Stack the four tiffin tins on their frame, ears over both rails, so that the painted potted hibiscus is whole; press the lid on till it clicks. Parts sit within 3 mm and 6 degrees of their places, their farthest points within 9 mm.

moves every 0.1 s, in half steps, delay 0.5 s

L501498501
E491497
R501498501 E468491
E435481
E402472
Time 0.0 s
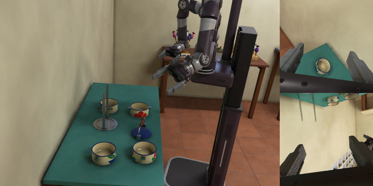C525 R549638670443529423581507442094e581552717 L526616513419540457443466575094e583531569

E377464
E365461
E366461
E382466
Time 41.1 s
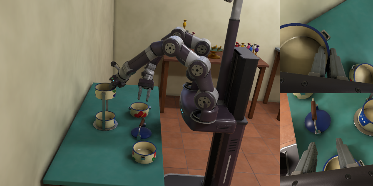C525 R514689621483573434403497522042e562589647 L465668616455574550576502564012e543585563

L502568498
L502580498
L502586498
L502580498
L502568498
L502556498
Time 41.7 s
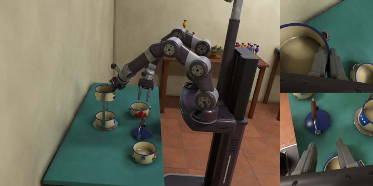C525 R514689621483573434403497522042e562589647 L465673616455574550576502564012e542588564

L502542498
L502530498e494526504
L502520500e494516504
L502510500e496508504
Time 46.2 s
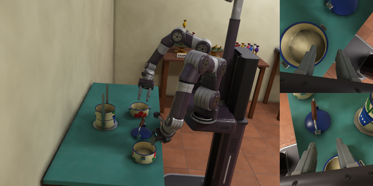C525 R514689621483573434403497522042e562589647 L530703532474583550588499547042e563589520

L498522508500500500460
L500510504500500500460
L500502500500500502462
hold
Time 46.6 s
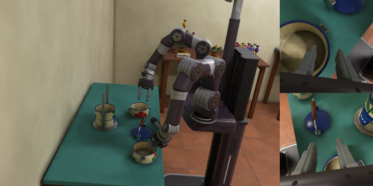C525 R514689621483573434403497522042e562589647 L527713536475583550588499547042e558597519

L500500500
hold
L500500500500500500500
hold
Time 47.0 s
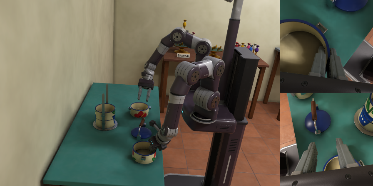C525 R514689621483573434403497522042e562589647 L527717538475583550588499547011e555602519

hold
L500480502
L500456502
L496432506
L491416512
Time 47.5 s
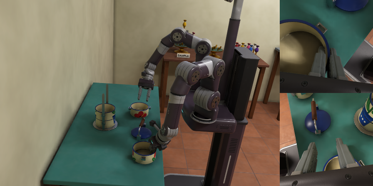C525 R514689621483573434403497522042e562589647 L527717538475583549588499547011e556602519

L487406519500500500500
L481402525
L475402531502500500500
L468406537
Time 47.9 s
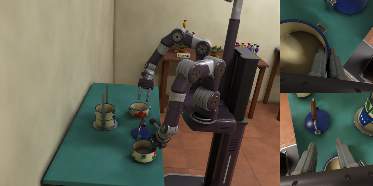C525 R514689621483573434403497522042e562589647 L526713538474583549588499547011e557598520

L464410542502498502500
L460414546
L454418552502498502500
L449424556
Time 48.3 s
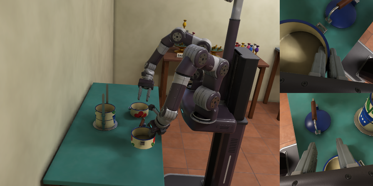C525 R514689621483573434403497522042e562589647 L523694541474584548588499548011e564583529

L445430560502498502500
L443436561
L439444567502498502500
L437452569502498502500
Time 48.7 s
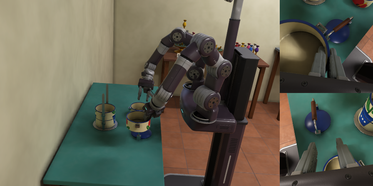C525 R514689621483573434403497522042e562589647 L516676549474584548587499549011e572574537

L435458571502496502500
L433466573
L430474575
L430480577502498502500
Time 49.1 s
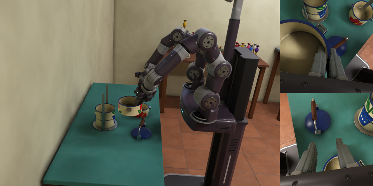C525 R514689621483573434403497522042e562589647 L504661562473584548587499550011e573569541

L428486577
L430492575502498502500
L433500573
L437504569
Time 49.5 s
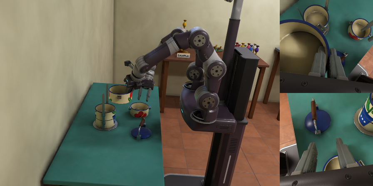C525 R514689621483573434403497522042e562589647 L490653577473584547586499552011e566570545

L447506560502498504500
L462504544
L479502523500498502500
hold
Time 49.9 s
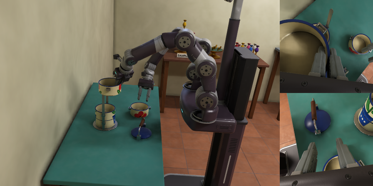C525 R514689621483573434403497522042e562589647 L473651595472584547585499552011e549576553

hold
hold
L513496517500502502500
L526498533498504502500
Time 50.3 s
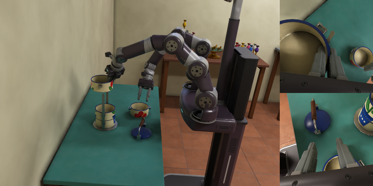C525 R514689621483573434403497522042e562589647 L463653605471583547585499553011e542581558

L530512535498504502500
L525528525498504500500
L513538513
L504542502
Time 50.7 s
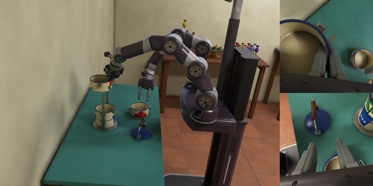C525 R514689621483573434403497522042e562589647 L462653606471583547584499554011e541581558

L502538498
L504530498
L504514498
hold
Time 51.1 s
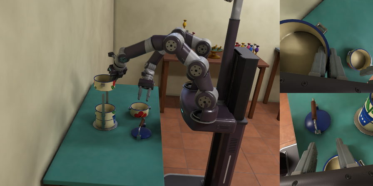C525 R514689621483573434403497522042e562589647 L467656613472584547586500551011e543581561

hold
hold
hold
L502500500
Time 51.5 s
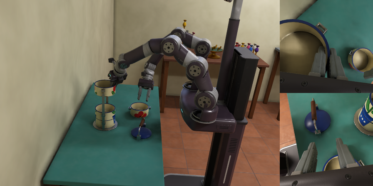C525 R514689621483573434403497522042e562589647 L468665614472584547586500551011e541584563

L502504500
L500508500
L500508500500502502500
L502508498
L502508498
L502504498
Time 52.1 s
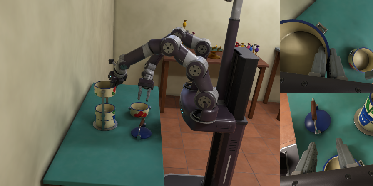C525 R514689621483573434403497522042e562589647 L468666614472584547586500551011e541584563

hold
hold
L502518498
L502538498
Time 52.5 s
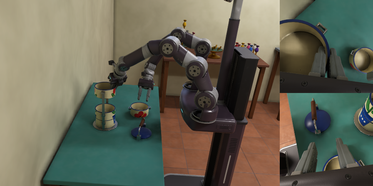C525 R514689621483573434403497522042e562589647 L468668614472584547587500550011e540585563

L500556498
L500560498
L502558498500498500500
L502550498
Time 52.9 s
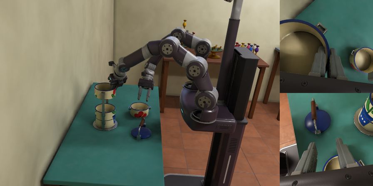C525 R514689621483573434403497522042e562589647 L468669614472584547586501550011e540586563

L502536498
L502526498
L502518498
L502510500
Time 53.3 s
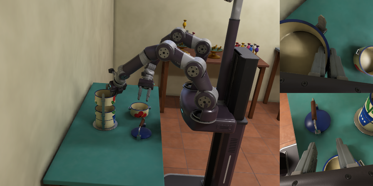C525 R514689621483573434403497522042e562589647 L468682614472584547586500550011e536591565

hold
L502500500500500500531
hold
hold
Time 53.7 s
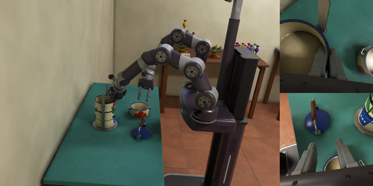C525 R514689621483573434403497522042e562589647 L468690614472584547586500551011e534596566

L502500498
hold
L502498498
hold
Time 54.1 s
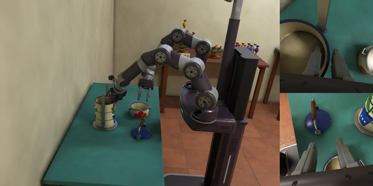C525 R514689621483573434403497522042e562589647 L468691614472584546586500551039e533597566

hold
R503498522 L506476490500502500500
R504498548e487496527 L513454481500504500500e508486492
R507498572 L525436469502510502500e531458471
R506500586e491502526 L538432458502518502500e536448464
R505500598 L546442460504528500500
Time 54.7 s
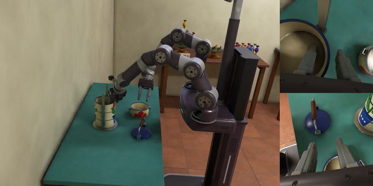C525 R514689621483573434403497522042e562589647 L468691614472584547586500551042e533597566

R507500602 L548462468504534500500
R507500604 L545482484504536500500
R507500604 L544496498504538500500
R505498602 L542504506504538500500
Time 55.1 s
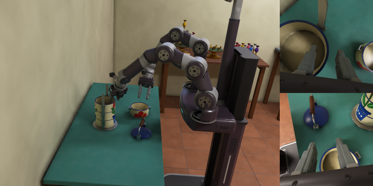C525 R514689631483573434403497522042e561589652 L470683610474584548588500548042e537592563

R506498596 L541510512506538500500
R506498578 L541514518506538498500
R505500558 L539518522506536498500
R505500532 L539520524504536498500
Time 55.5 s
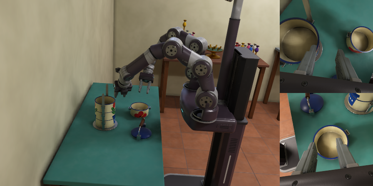C525 R515689652482572433403497522042e560592664 L480674604484582555596500527042e542585556

L539522526504536498500
R502498498502500500500 L541522526506536498500
L543524526506536498500
L543524526506536498500
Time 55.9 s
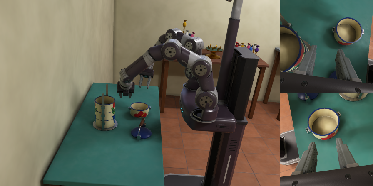C525 R516689672482572433403496522042e559597675 L488676607500579561600500499042e541587556

L543526530506536498500
L545530530504536498500
L547534532504536496500
L550538534504536496500
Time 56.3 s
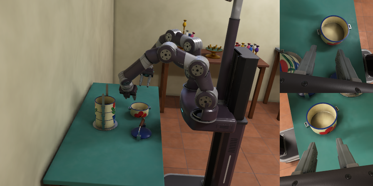C525 R517689676482573434403496522042e559598677 L498682613520577561595499469042e536594561

L550544534504532496500
L545542530504524498500
L535538524502518498500
L520520511
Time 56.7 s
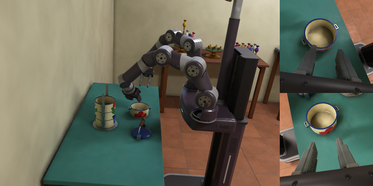C525 R517689676482573434403496522042e559598677 L506688619535575557585499448042e533599566

L508506502
hold
hold
hold
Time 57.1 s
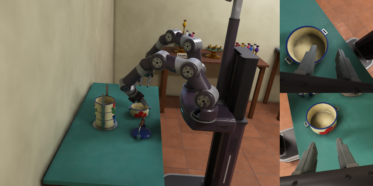C525 R517689676482573434403496522042e559597677 L517698627550572548569499428042e531609575

R502498500
R502498498
hold
hold
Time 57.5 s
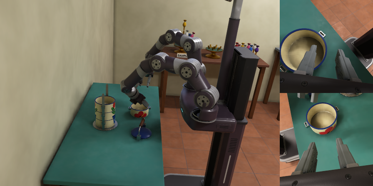C525 R517689676482573434403496522042e559597677 L518700628552572547568499427042e531610576

hold
L508516504
L516536511502500502500
L519548513
L519548513
L517544513
L512538509
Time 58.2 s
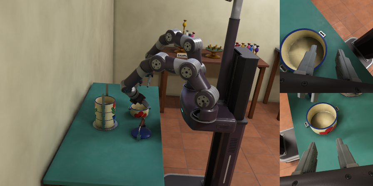C525 R517689676482573434403496522042e560598677 L518700628552572547568499427042e531610576

L510528504
L508520504
L506510502
hold
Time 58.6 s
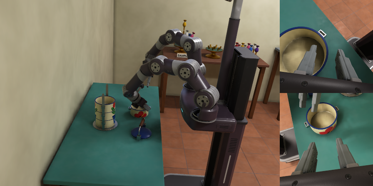C525 R517689676482573434403496522042e560598677 L521709631551572547568500427042e531616579

hold
L500498498500500500460
L500498498500500500460
L500500498500500500465
